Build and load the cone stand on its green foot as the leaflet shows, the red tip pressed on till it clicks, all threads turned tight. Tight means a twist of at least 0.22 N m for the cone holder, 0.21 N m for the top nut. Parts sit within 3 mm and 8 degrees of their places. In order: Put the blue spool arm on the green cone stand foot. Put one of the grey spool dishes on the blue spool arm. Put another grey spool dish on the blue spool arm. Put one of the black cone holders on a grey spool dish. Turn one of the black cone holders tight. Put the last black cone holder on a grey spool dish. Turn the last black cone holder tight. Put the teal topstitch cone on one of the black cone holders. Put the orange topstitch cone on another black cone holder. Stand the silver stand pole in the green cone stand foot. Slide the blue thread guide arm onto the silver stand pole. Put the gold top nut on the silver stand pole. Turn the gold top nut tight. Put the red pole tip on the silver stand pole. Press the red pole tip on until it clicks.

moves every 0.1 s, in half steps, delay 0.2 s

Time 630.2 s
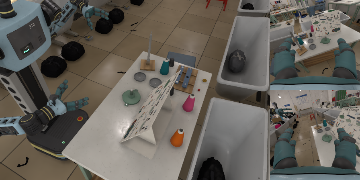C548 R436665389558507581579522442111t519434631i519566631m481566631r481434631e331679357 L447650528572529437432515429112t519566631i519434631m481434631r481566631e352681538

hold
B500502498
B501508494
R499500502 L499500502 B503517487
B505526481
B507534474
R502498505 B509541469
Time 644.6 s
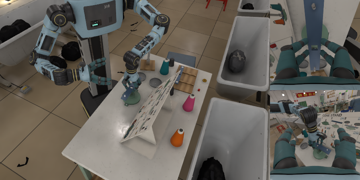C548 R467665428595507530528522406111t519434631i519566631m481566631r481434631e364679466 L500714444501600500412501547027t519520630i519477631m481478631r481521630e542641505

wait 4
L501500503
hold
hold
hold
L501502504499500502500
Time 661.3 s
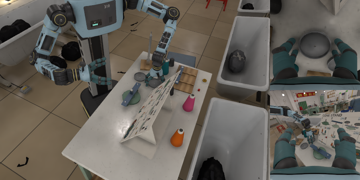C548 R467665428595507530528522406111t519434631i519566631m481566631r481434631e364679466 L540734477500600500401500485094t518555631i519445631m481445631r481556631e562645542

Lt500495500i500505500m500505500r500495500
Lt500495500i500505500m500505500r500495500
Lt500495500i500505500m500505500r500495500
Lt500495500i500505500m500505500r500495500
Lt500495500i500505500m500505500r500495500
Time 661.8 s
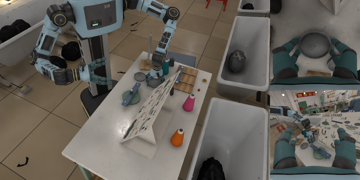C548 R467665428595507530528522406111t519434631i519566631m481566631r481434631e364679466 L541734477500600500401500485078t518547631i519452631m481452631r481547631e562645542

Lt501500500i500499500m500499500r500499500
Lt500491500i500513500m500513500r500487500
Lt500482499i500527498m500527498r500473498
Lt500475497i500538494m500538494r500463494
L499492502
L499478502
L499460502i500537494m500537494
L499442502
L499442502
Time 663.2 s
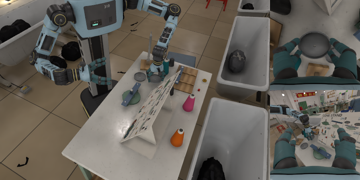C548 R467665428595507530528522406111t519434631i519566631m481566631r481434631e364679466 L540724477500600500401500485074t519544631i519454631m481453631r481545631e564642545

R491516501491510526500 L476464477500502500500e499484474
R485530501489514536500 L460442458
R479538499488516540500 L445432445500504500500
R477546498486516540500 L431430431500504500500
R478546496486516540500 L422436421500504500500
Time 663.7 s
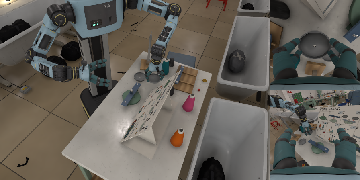C548 R465670427594525523518521404111t519434631i519566631m481566631r481434631e358674465 L535716471500600500401500486074t519544630i519454631m481453631r481545631e563639539

R477548498486518540500 L416448413500504500500
R479548499486520540500 L411460409500504500500e448494395
R479546499484520539500 L408472408500504500500e438496395
R481546500484520539500 L406480405498506499500e428498398
R481546500482522538500 L406490405498506499500i501537494m501537494r501466494e416506402
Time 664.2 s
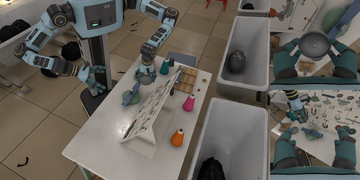C548 R460682426584555505498512401111t519434631i519566631m481566631r481434631e350665463 L516705451500600501401500489074t519544630i519454631m481453631r481545631e554638518

R480546502483522536500 L406496405e404506404
R480544502481524536500 L406502405497504501500e395506412
R480546502481524536500 L409510408497504501500
R481548500480524533500 L424532422497506501500i501537494m501537494r501466494
R482548498478526532500 L442554441i501537494m501537494r501466494
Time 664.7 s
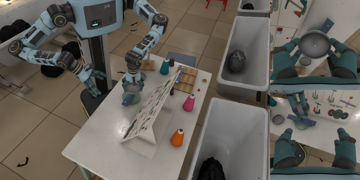C548 R456692425567573486482498402111t519434631i519566631m481566631r481434631e348660460 L498705433500600502400500492074t519544630i519454631m481453631r481545631e534639499

R483548500478526532500 L467566467i501537494m501537494r501466494
R483546500476526532500 L486564486i501537494m501537494r501466494
R487542502477526530500 L499544497i501537494m501537494r501466494
R489534502477524528500 Li501537494m501537494r501466494
R493520502483518519500 Li502537494m502537494r502466494
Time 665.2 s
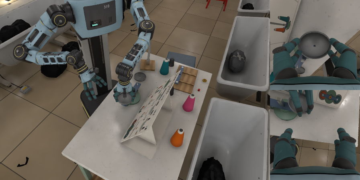C548 R451703424543582461466475409111t519434631i519566631m481566631r481434631e353667461 L490717425500600502400500494074t519544630i519454631m481453631r481545631e519645493

Li502537494m502537494r502466494
L501500503498500499500i502537494m502537494r502466494
R499500502499500502500 Li502537494m502537494r502466494
Li502537494m502537494r502466494
Lt499478498i502537494m502537494r502466494
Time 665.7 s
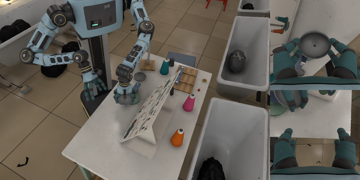C548 R451705424535582454462468413111t519434631i519566631m481566631r481434631e357672462 L490718424500600501400500494074t519544630i519454631m481453631r481545631e519645493

Li502537494m502537494r502466494
R501498504 Li502537494m502537494r502466494
L502498505i502537494m502537494r502466494
Li502537494m502537494r502466494
R501498504 Li502537494m502537494r502466494
Li502537494m502537494r502466494
Li502537494m502537494r502466494
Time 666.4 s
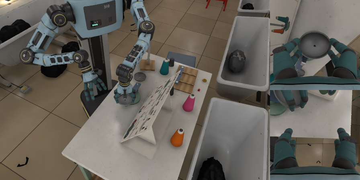C548 R451705424535582455463468413111t519434631i519566631m481566631r481434631e357672461 L491718425500600500400500494074t519544631i519454631m481453631r481545631e520645494

Li502537494m502537494r502466494
Li502537494m502537494r502466494
L499502502i502537494m502537494r502466494
L499506502i502537494m502537494r502466494
L497510501i502537494m502537494r502466494
L499512502i502537494m502537494r502466494
L499514502i502537494m502537494r502466494
L501516503i502537494m502537494r502466494
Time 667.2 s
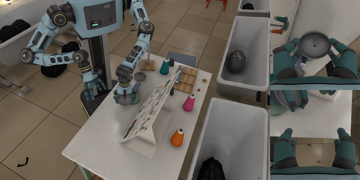C548 R450705424535582455463468413111t519434631i519566631m481566631r481434631e357672461 L490719425500600501400500494074t519544631i519454631m481453631r481545631e519646493

L501516503i502537494m502537494r502466494
L501518503i502537494m502537494r502466494
L501514503i502537494m502537494r502466494
Li503537494m503537494r503466494
L501502503i503537494m503537494r503466494
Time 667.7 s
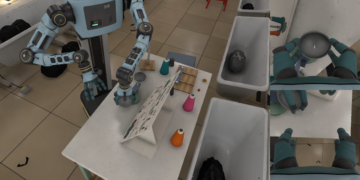C548 R451705424535582455463468413111t519434631i519566631m481566631r481434631e357672461 L490723425500600501400500494074t519544631i519454631m481453631r481545631e517648493

Li503537494m503537494r503466494
Li503537494m503537494r503466494
Li503537494m503537494r503466494
Rt500505500i500495500m500495500r500505500 L501500503500500500500t499483499i502528497m502528497r502474497
Rt500508503i500488504m500488504r500512504 Lt500494500i501510500m501510500r501491500
Rt500503500i500496500m500496500r500504500 Lt500501500i500499500m500499500r500501500
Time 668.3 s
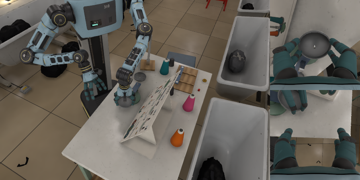C548 R450705424535582455463468413111t519435631i519565631m481565631r481435631e357672462 L491723424500600501400500494074t519544631i519454631m481453631r481545631e517648493

Rt500508502i500487503m500487503r500513503 Lt500503500i500497500m500497500r500503500
Rt500499498i500503498m500503498r500497498 Lt500505500i500495500m500495500r500505500
Rt500506501i500490501m500490501r500510501 Lt500518500i500484500m500484500r500516500
Rt500497499i500505498m500505498r500495498 Lt500516500i500486500m500486500
Rt500497499i500506498m500506498r500494498 Lt500509500i500492500m500493500r500509500
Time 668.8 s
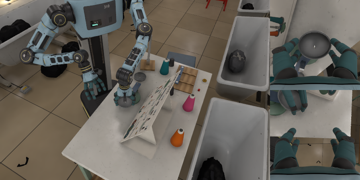C548 R451705424535582455463468413097t519442632i519555633m481555633r481445633e357672462 L491723424500600501400500494091t519553631i519446631m481446631r481552631e517648493

Lt499500500i500499500
Rr500496499
Lt500499500
L501496504i500501500
L499492504
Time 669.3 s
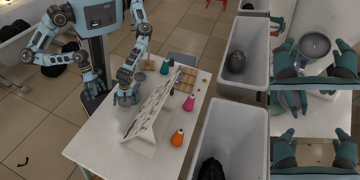C548 R451705424535582455463468413105t519439631i519561631m481561631r481439631e357672461 L491723424500600501400500494107t518561631i519438631m481439631r481561631e517648493

L499474502
L501454503
L506426508495500496500e538462501
R502496505 L510410519490498492500e560450511
R514486515502492507500 L528418540479496488500e595448532
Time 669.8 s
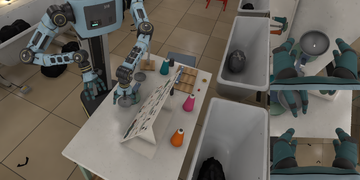C548 R450705424535582455463468413105t519439631i519561631m481561631r481439631e357672462 L491715425501600499400501494106t519561631i519439631m481439631r481561631e520645494

R529474532503484516500 L546440561471496486500
R550460552505478523500 L567466581467496484500
R567454568504474525500 L579482590467496484500
R579456583506472525500 L589492591469496485500
R587462590506470525500 L595496591471494487500e594488606
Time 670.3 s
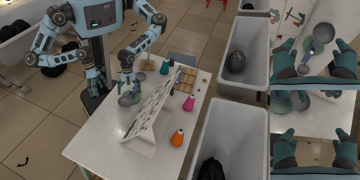C548 R457700431531586460475466409105t519439631i519561631m481561631r481439631e368676457 L501705436511597480401510491106t519561631i519439631m481439631r481561631e542637505

R590472594508468526500 L601500587474494489500e585486613
R590480594508466524500 L606500584476494489500e573486617
R590492594510466525500e636492482 L610502579481494489500e560490619
R588500593511466523500e624472474 L614502574484494490500e548492621
R586508592511466523500e617460476 L616502569489492490500e538492620
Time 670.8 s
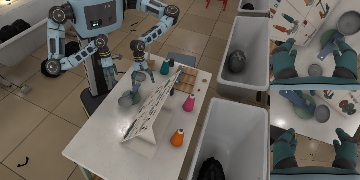C548 R477695452521594472506470405105t519439631i519561631m481561631r481439631e398681453 L525705454521589461403516484106t519561631i519439631m481439631r481561631e560634528

R584514592513464522500e611452480 L618500563489492490500e526490618
R584520592514464520500e605444484 L619500559491492490500e517490612
R584524592515464518500e602436487 L620500556493492491500e509490607
R584532592515466516500e601430496 L624500551495492490500e503490594
R585540590515466516500e598434510 L624498544496492488500
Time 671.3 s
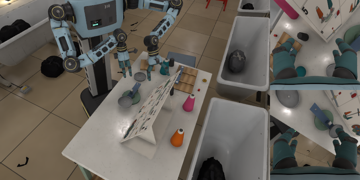C548 R494698469512598482531479407105t519439631i519561631m481561631r481439631e422671448 L548705465528585456405520478106t519561631i519439631m481439631r481561631e566632553

R584550587516468514500e590452532 L626498539496492486500
R579558583517468512500 L625498532499490485500
R569572574518470510500 L623498525500490483500
R555582560518472509500 L615498517500490483500
R535584538513478505500 L596498511498492482500
